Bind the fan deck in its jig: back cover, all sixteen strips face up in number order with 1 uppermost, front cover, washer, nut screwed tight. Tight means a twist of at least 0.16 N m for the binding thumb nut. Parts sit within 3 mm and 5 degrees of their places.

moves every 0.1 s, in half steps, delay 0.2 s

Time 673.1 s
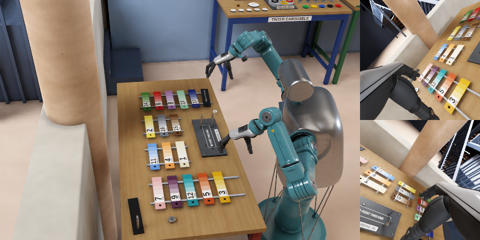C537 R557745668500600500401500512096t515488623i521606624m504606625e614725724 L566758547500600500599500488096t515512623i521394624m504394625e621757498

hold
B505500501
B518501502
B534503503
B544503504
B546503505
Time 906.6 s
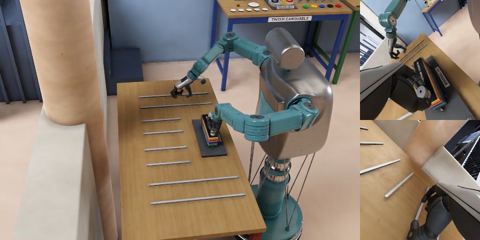C537 R511808710500600500401500485032t515514609i516579610m506543574e581748770 L553801631501600499548499412033t515478624i521429625m504429626e582728544

L493498503502406502500
L495498503502398502500
L498500502502392500500e455516580
L498500502500390500500
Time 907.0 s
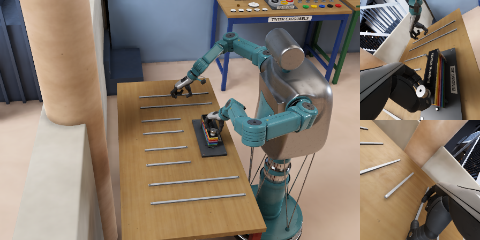C537 R511808710500600500401500485032t515514609i516579610m506543574e581748770 L552801631500600500592500460033t515478624i521429625m504429626e577736549

L498502502498392500500
L498502502498392500500e466510600
L500502500498392500500e477474606
L500502500498390500500e485476595
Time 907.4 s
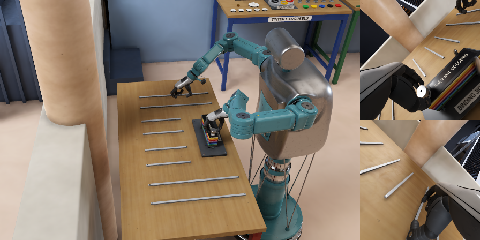C537 R511808710500600500401500485032t515514609i516579610m506543574e581748770 L551801631500600501593499537033t515478624i521429625m504429626e569739569

L498500500498398500500
L498502498500412500500
L500500498500438500500
L500500500500470500500
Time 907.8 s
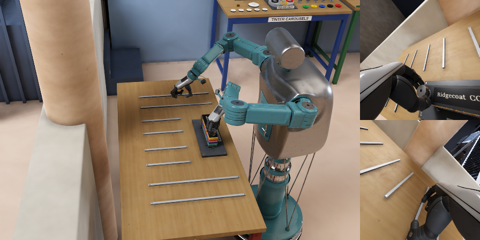C537 R511808710500600500401500485032t515514609i516579610m506543574e581748770 L551801631500600500551500586033t515478624i521429625m504429626e566739584

hold
hold
hold
L500500502t500495500i500504500m500506499
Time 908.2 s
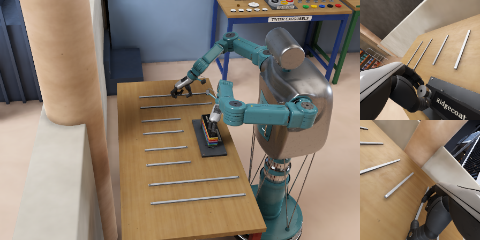C537 R511808710500600500401500485032t515514609i516579610m506543574e581748770 L551802631500600500532500595033t515477624i521429625m504429626e566741586

L497500504
Li500504500m500506500
Lt500496500i500501500m499500500
Li500499500m500499500
Lt500498499i500502499m500502499
Lt500493498i500506499m500505499
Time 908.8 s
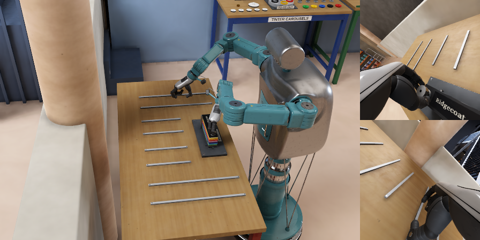C537 R511808710500600500401500485032t515514609i516579610m506543574e581748770 L551801632500600500533500595025t515472624i521432625m504433625e566741586

L500500500500502500500t501488497i499510498m500508498
L500500502500516500500t501489497m500506498e500486498
L500500502500536500500t501492498i500506499e502472490
L500500502500566500500t501491497i500507498
L502500502500592500500t501490497i500508498e508464453
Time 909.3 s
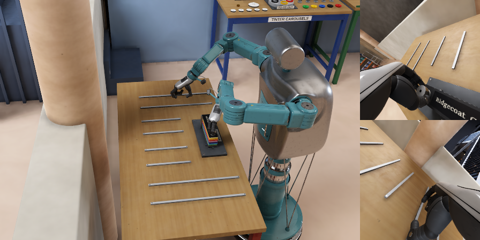C537 R511808709500600500401500485032t515514609i516579610m506543574e581748770 L551802631500600500544500590022t515471624i521433625m503434625e566738585

L502500502500604500500t501488497i500509497
L502500502500608500500m501506498
L502500502500608500500t501487497e524474411
L502500502500608500500
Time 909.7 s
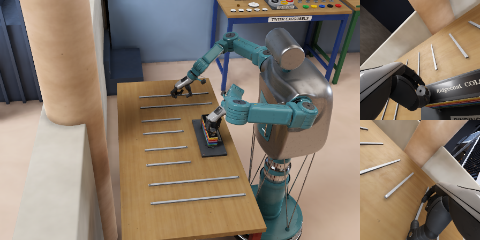C537 R511808709500600500401500485032t515514609i516579610m506543574e581748770 L551802632500600500595500530022t515471624i521434625m504435625e569732572

L502500502500608498500e539482407
L502500502500608498500
L504500503502606498500e542486430
L504502503502602498500
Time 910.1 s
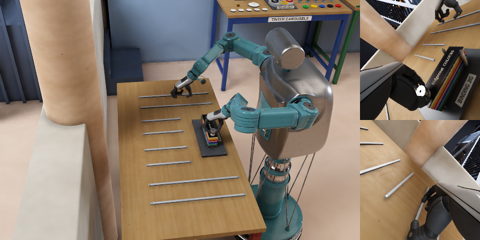C537 R511808709500600500401500485032t515514609i516579610m506543574e581748770 L551802631500600499589499454022t515472624i521435624m504435625e576728553

L502500502502584500500e523462483
L502500502502564500500
L502500502500554500500
L500500502500550500500e497504504
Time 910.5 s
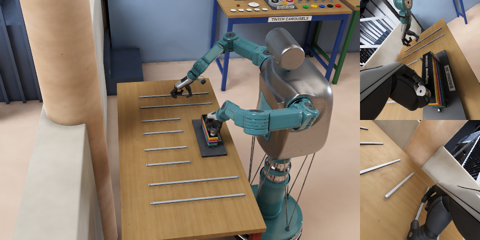C537 R511808710500600500401500485032t515514609i516579610m506543574e581748770 L552802631500600500550500413022t515472624i521435624m504436625e581721548

L499500504500554500500e493562479
L500500502500560498500t501485496i499507499m500503499e490600472
L500500502502566498500e488606486
L502500502502574500500e485602504
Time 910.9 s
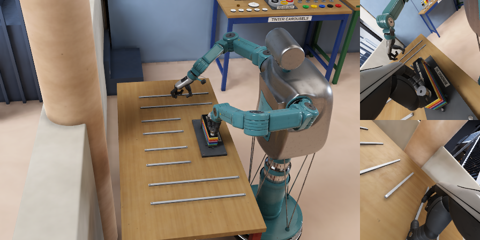C537 R511808709500600500401500485032t515514609i516579610m506543574e581748770 L551802631500600499512499401022t516472624i521435625m504436625e581729546

L502502500500590500500
L502502500498602498500
L502502502500608498500
L500500502500610498500t498486496e459516593
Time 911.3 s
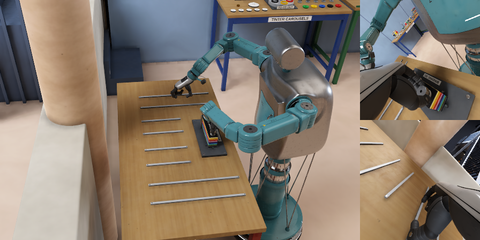C537 R511808710500600500401500485032t515514609i516579610m506543574e581748770 L551802631500600500458499409022t517472624i521435625m504436625e576745551

L500500502500610500500
L500502502498610500500e470490602
L502502502498610500500
L499500504498610500500e485486593
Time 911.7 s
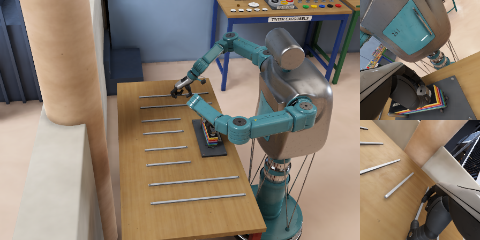C537 R511808709500600500401500485032t515514609i516579610m506543574e581748770 L551802631500600501406500466022t517472624i521434625m504436625e568747570

L499500504498610500500
L499500504498606502500
L501500504498592502500
L502500502498570500500
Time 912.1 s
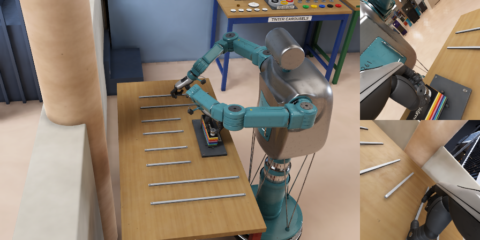C537 R511808710500600500401500485032t515514609i516579610m506543574e581748770 L551802631500600501413500549022t517471624i521433625m504435625e566745586

L502500502498538500500
hold
Lt497487496i500509497
hold
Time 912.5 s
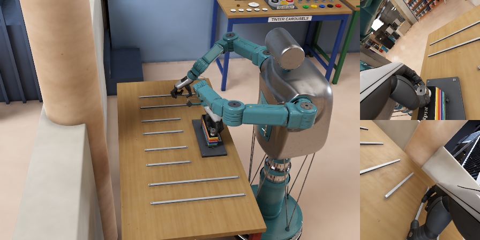C537 R511808710500600500401500485032t515514609i516579610m506543574e581748770 L551802631500600500427500568022t516471624i521434625m504435625e566744590

Lt499492498i500506498m501503499
Lt501499500i500501500m500501500
Lt501501500i499499500m500499500
Lt500501500i499498500
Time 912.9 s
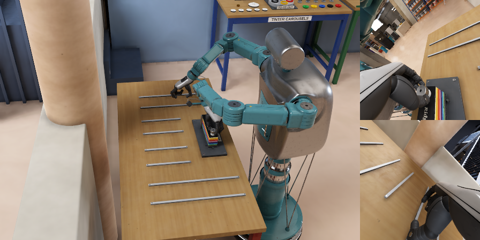C537 R511808710500600500401500485032t515514609i516579610m506543574e581748770 L551802631500600500427500568023t516472624i522433625m504434626e566744590

Lt500502500i499498500m500498500
Lt500502500i500498500m500497500
Lt500503500i500497500m500497500
Li500498500m500497500
Lt500502500
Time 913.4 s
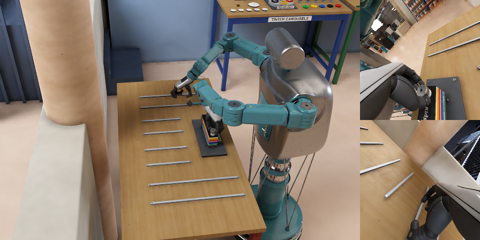C537 R511808710500600500401500485032t515514609i516579610m506543574e581748770 L551802631500600500427500568031t516476624i521429625m504430625e566744590

Lt499502500
L500500500500496500500
L500500500500480500500
L500500500500458500500e500502488
L500500498500426500500e501500470
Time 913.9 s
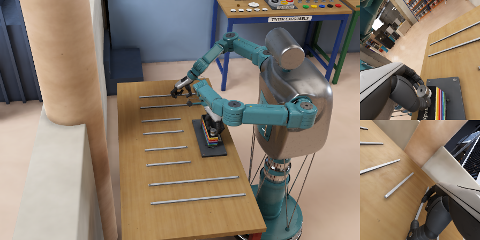C537 R511808710500600500401500485032t515514609i516579610m506543574e581748770 L551802631500600500420500561033t515477624i521429625m504429626e566745590

L501500496500402500500e502492450
L500500498500394500500
L502500500500394500500
L502500500500392500500
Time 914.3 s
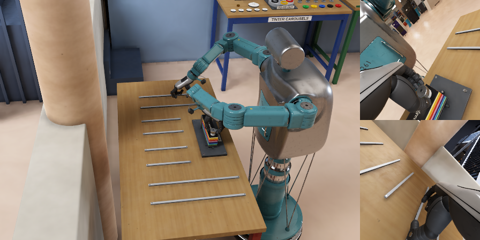C537 R511808710500600500401500485032t515514609i516579610m506543574e581748770 L551802631500600500400500505033t515477624i521429625m504429626e567744580

L502500498500392500500e524502402
L502500498502392500500
L502500500502392500500e537488405
L502500502502392500500
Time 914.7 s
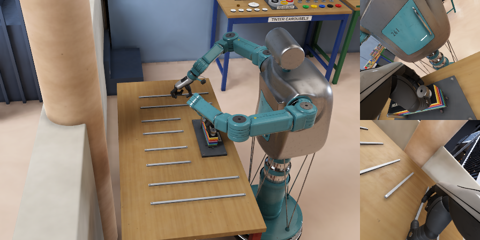C537 R511808710500600500401500485032t515514609i516579610m506543574e581748770 L551802631500600499433499426033t515477624i521429625m504429626e571745561

L502498502502396500500e540466429
L502500500502406500500
L500500500500414500500
L500500502500424500500
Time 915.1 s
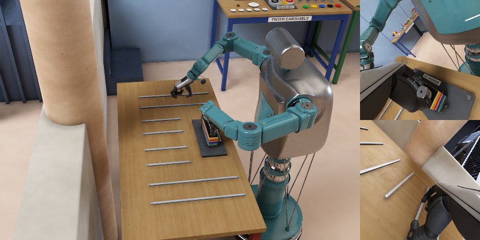C537 R511808710500600500401500485032t515514609i516579610m506543574e581748770 L551802631500600499491499400033t515477624i521429625m504429626e579739546

L502498502502432500500
L504500503502436498500e507474497
L504500503500432498500e502522490
L498500502500420500500
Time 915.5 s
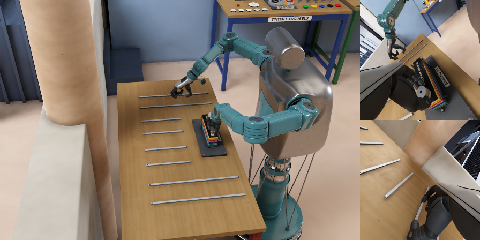C537 R511808710500600500401500485032t515514609i516579610m506543574e581748770 L552802631501600500546499411033t515477624i521429625m504429626e582729544

L494498501500408502500
L495498503502398502500
L497498504502394502500
L498500502500392500500e454518588
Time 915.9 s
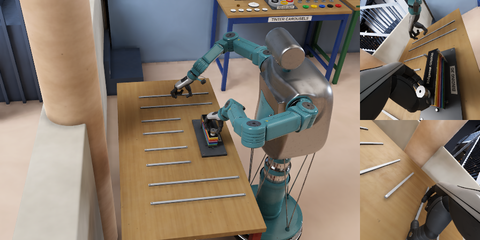C537 R511808710500600500401500485032t515514609i516579610m506543574e581748770 L552802632500600500592500460033t515477624i521429625m504429626e578737548

L498500502500390500500
L498500502498390500500e461512603
L498502500498392500500e471480605
L498500500498392500500e483444607
